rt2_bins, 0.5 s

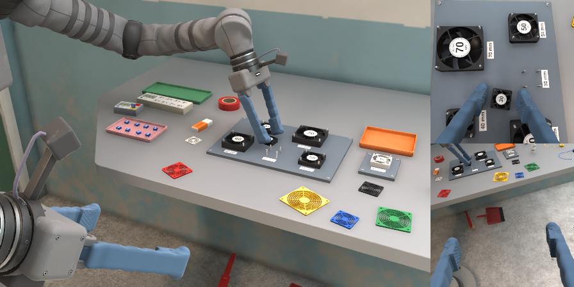R 546 -272 192, 31 75 -58, 93 -37 1, 124. L 621 342 35, 40 -18 -90, -41 -91 0, 41. Camera 747 -659 537, -22 86 -47, 97 24 -1

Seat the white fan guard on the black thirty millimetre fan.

0 128 128 128 128 128 128 0 128 128 125 128 128 128 212
